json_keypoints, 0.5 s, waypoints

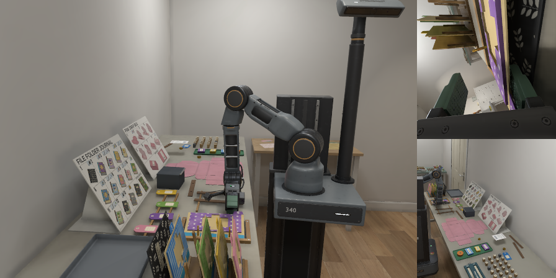R 164 -258 50, 93 10 -35, -34 -5 -94, 62. Base. Camera 1277 -139 581, -96 -18 -22, -19 98 1
{"arm": {"points": [52.3, -270.4, 91.3, 178.3, -256.0, 88.5, 150.2, -259.7, 11.4]}, "base": [0.0, 0.0, 0.000]}

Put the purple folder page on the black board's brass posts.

{"arm": {"points": [-11.1, -281.4, 128.5, 106.0, -269.2, 93.1, 80.3, -272.0, 46.8]}}
